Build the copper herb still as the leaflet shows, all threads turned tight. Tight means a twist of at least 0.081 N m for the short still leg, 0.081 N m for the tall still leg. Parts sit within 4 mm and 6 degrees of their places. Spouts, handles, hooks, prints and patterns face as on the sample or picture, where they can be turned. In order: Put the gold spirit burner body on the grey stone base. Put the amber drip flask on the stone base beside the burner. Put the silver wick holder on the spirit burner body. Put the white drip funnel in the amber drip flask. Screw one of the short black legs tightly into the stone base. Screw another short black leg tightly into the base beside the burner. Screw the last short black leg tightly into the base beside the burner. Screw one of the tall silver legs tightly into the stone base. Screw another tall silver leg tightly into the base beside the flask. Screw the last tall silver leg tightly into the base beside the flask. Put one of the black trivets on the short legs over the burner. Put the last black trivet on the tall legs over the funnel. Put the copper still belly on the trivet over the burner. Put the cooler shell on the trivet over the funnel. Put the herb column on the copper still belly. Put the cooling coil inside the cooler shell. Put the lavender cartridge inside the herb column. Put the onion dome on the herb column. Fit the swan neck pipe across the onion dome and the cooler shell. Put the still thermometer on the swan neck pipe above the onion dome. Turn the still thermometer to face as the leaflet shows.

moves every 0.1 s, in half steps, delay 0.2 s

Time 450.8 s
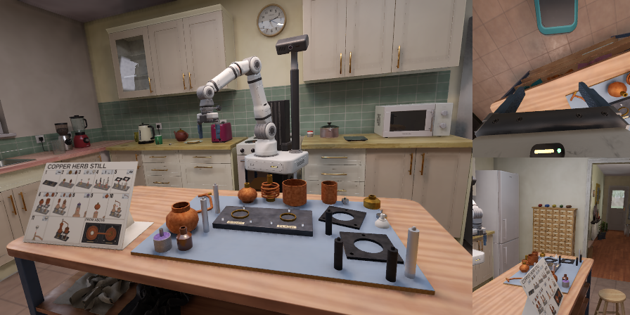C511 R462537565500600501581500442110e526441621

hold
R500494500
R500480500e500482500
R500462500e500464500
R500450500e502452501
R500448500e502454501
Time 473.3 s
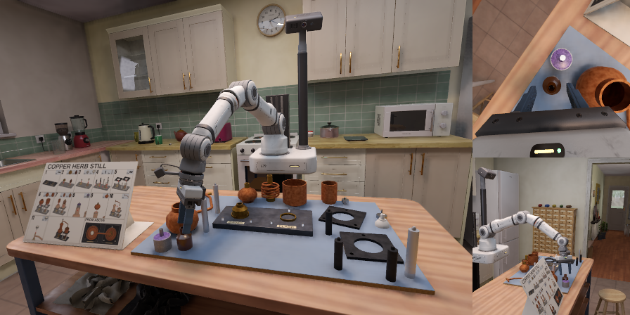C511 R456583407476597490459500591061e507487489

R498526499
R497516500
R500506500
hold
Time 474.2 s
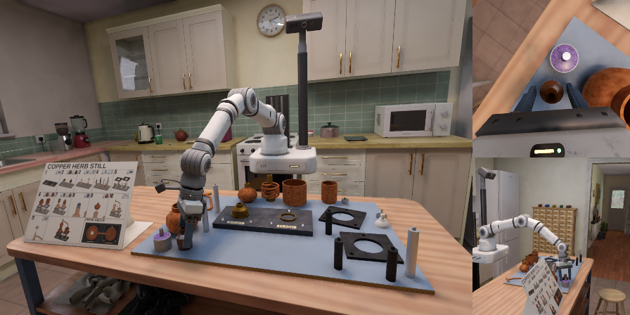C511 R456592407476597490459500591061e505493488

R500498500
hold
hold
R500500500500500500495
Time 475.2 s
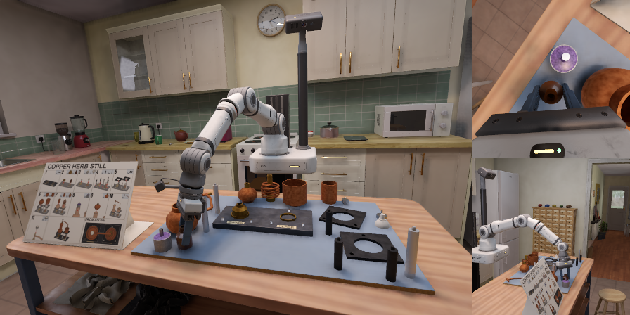C511 R456589407476597490459500591043e505493488

R594458530502506501500
R614474539502508501500
R628484541501508498500
R629486542501508498500
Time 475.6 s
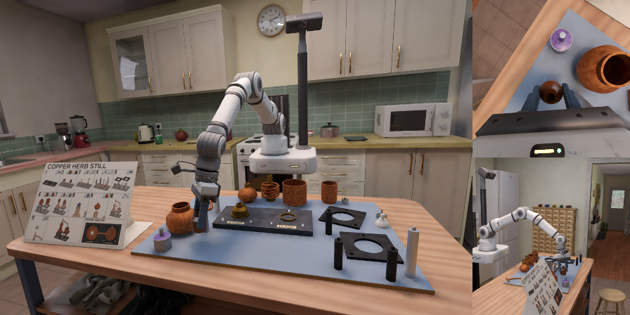C511 R470580412476596491462499593043e512479491

R629486542501508498500
R629486542500508500500
R628486541500508500500
R628486541501508498500
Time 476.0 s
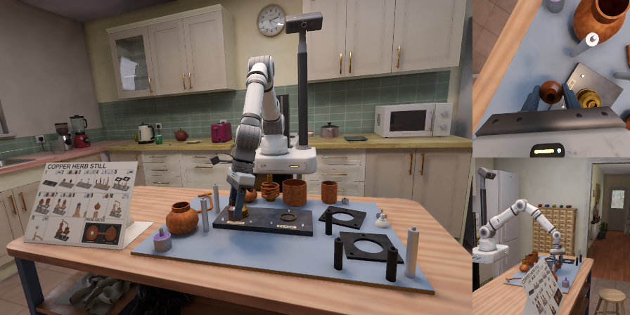C511 R496577420475597492467500594043e526464495

R628486541501508498500
R623488540501508498500
R603506534500506500500
R576526524500504500500
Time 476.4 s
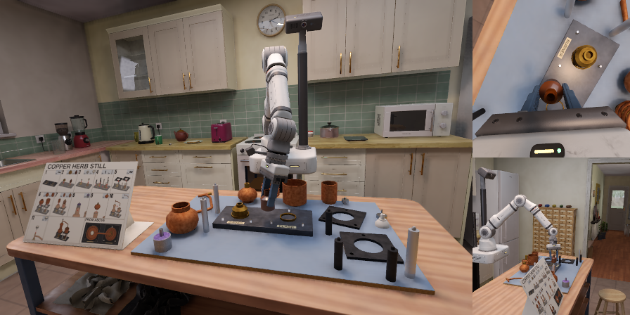C511 R523575429475596493473500596043e540455500

R542540513
R518540505501502498500
R503528502
R500514500
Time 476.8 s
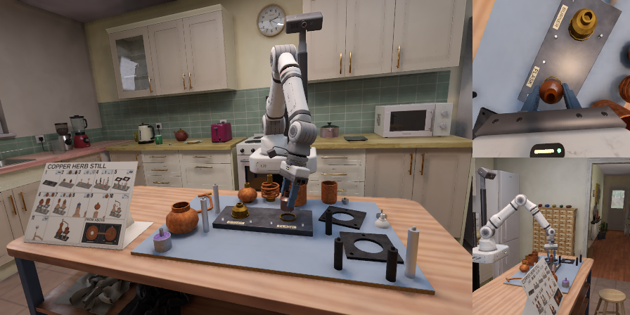C511 R536579433474596494475500597043e549455500

hold
hold
hold
R499500502
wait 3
R500504500
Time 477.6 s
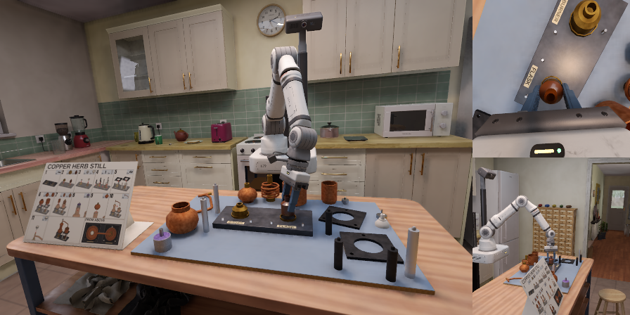C511 R536583433475597494476500597043e549457498

R500510500
R500514500
R500512500
R500512500
R499512502
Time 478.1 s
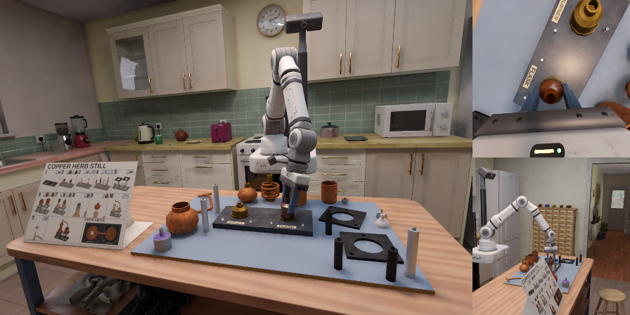C511 R536585433475597494476499597043e549458497

R499508502
hold
hold
R500502500500500500513
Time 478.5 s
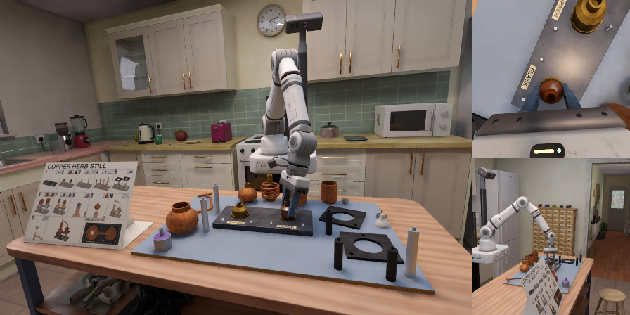C511 R536587433475597494475500597043e549459496

hold
hold
hold
hold
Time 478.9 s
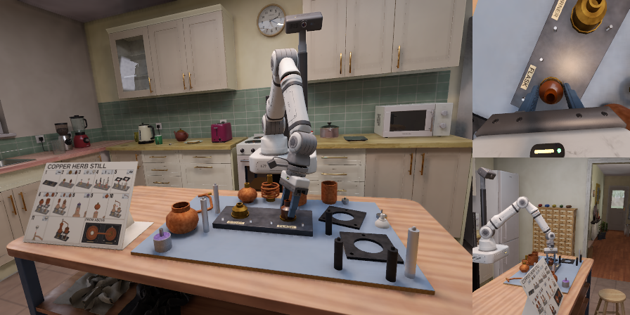C511 R536587434475597494475500597054e549459496

hold
R500496500
R503478500
R506458502
R509434504
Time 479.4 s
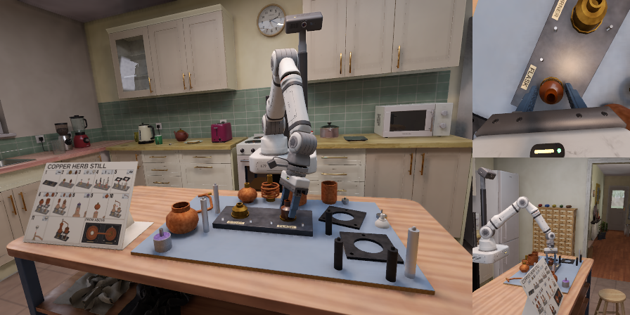C511 R536587433475597494476500597056e549459496

R512420504
R523418509501502498500
R536430518501506496500
R566458534500512493500
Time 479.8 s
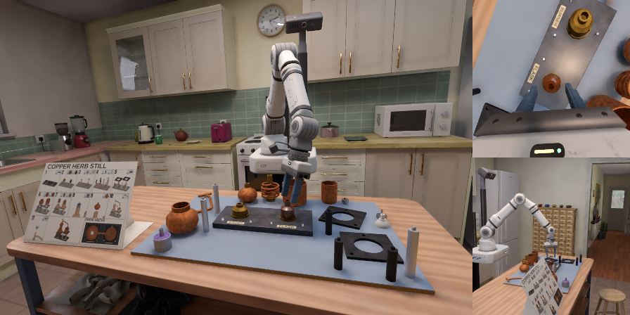C511 R538573434475597494476500597056e550452503

R595486550501516488500
R612504557500518486500
R616506557500518486500
R617508560502518484500
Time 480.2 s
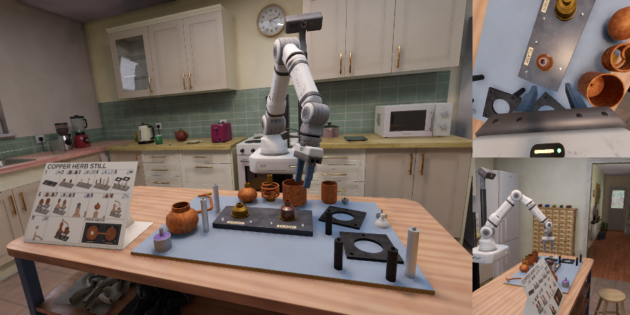C511 R553566442480598496484501599056e555445511

R617508560502518484500
R613512558502520484500
R607516556503518485500
R596530548502516487500
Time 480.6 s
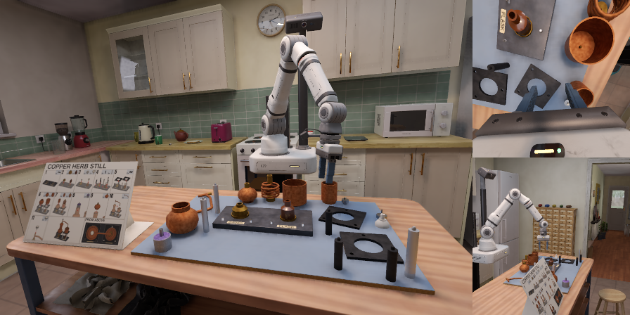C511 R577567454490599498497502600056e563442516

R578546538502514490500
R555562526503510492500
R533570519
R517562510500502497500
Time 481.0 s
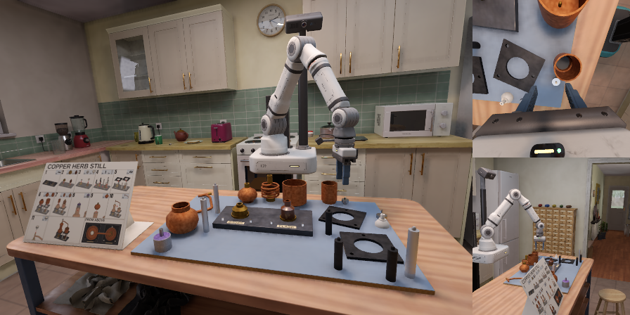C511 R595574463498600500508500600056e571443518

R507544505
R502522501
R500508500
hold
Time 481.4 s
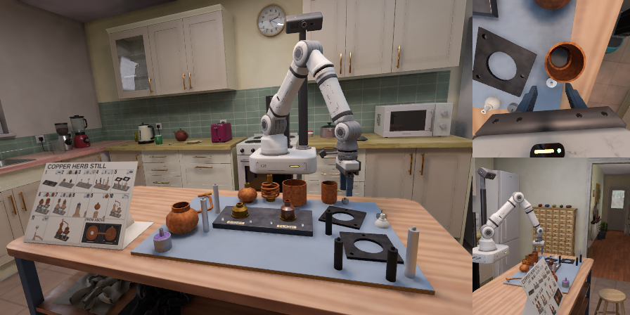C511 R598586465499600500510500600056e577449512

hold
hold
R500514500500500500486
R500526500
R500532500
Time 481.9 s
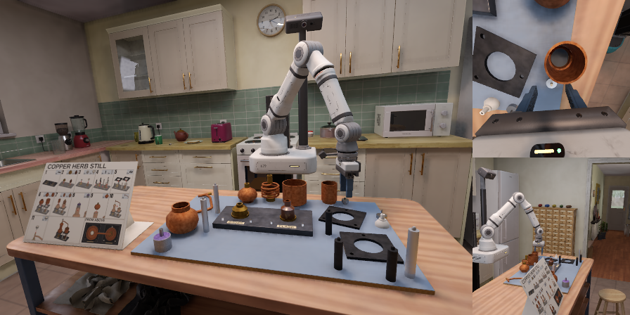C511 R599586465499600500510500600056e577450511

R497528500
R497520500
R500514500
hold
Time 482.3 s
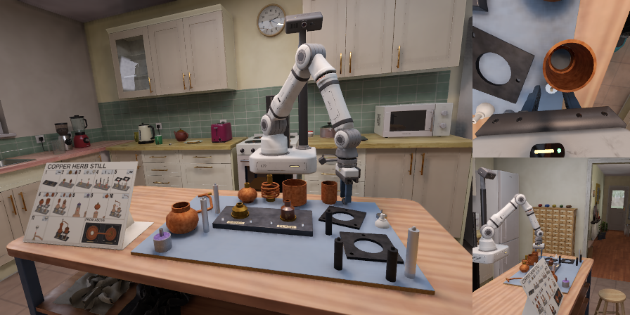C511 R598592465499600500510500600042e578454508

hold
hold
hold
hold
R500500500500500500479
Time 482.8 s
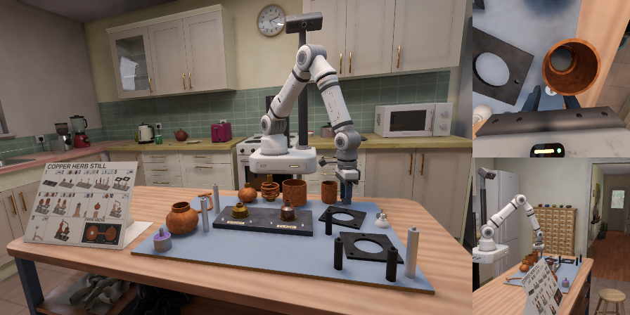C511 R598594465499600500510500600042e579455507

hold
hold
hold
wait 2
R499500502500500500495
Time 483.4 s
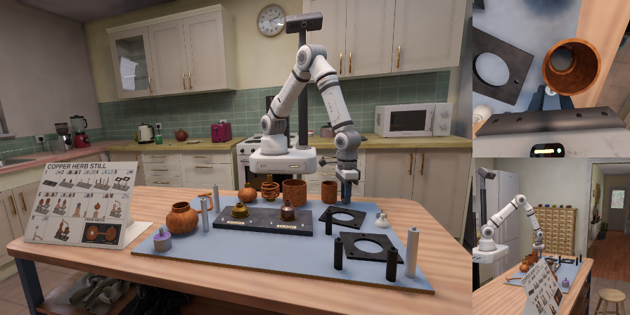C511 R598594465499600500510500600025e579455507

hold
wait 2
R500478500
R498456499
R494428498
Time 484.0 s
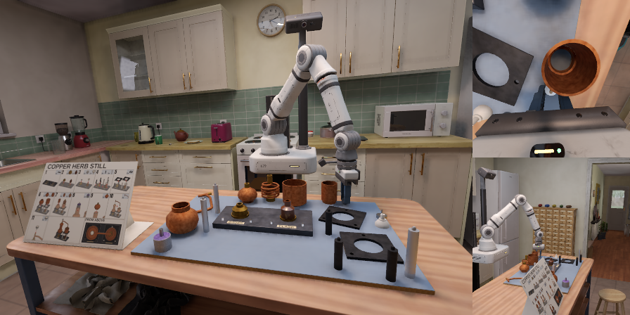C511 R598594465499600500510500600024e579455507

R487412498
R479406495
R467410494
R455422490
